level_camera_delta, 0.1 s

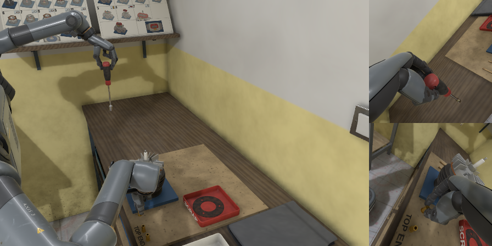R -151 666 765, 0 100 1, -27 -1 96, 0, tips 16 37 123, 24 58 125, 6 44 66, -13 41 58. L -342 339 1293, 0 100 0, -99 0 -12, 20, tips 16 -28 124, 25 -67 125, 6 -60 123, -14 -43 57. Base. Camera 738, -1 43 90, 100 2 0

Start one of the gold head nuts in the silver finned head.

R498446510499461500500t502507498i499494498m500501498r500500500 L500500500500500500485t503486496i499513496m499502499r500500500 B500500500
